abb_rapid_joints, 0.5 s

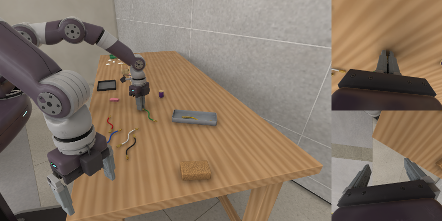R joints 18 13 34 86 0 47 28, 441 -310 128, 0 0 -100, 71 70 0, 94. L joints 7 51 20 57 0 51 -52, 575 250 20, 0 -1 -100, 70 71 -1, 8. Torso joints 628. Camera 555 -620 480, 14 86 -49, 99 -17 -1
T_ROB_R: MoveAbsJ [17.7,13.0,33.6,85.9,0.0,47.4,27.7], vmax, fine, tool0;
T_ROB_R: g_MoveTo 94.0;
T_ROB_L: MoveAbsJ [6.9,51.2,20.4,57.4,0.4,51.2,-51.8], vmax, fine, tool0;
T_ROB_L: g_MoveTo 7.8;
Set_torso [628.3];

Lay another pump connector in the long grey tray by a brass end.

T_ROB_L: MoveAbsJ [5.6,40.1,18.7,61.6,0.2,53.8,-41.5], vmax, fine, tool0;
T_ROB_L: g_MoveTo 6.4;
